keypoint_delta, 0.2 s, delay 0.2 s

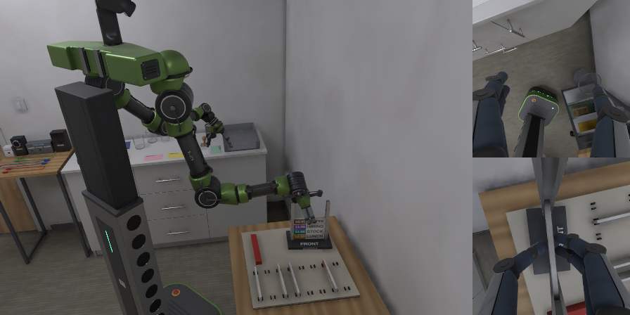R 265 936 1142, 32 94 -11, -5 -9 -99, 11, tips 0 -15 145, 12 13 147, -12 13 146. L -158 898 1842, 5 100 5, 95 -3 -30, 126, tips 0 75 145, 12 -74 147, -12 -74 147. Base. Camera 1870, -3 47 88, 100 6 0

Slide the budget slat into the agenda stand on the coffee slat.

R500484499501500505500499496t500499501i500503500m500503500 L500500500 B500500500
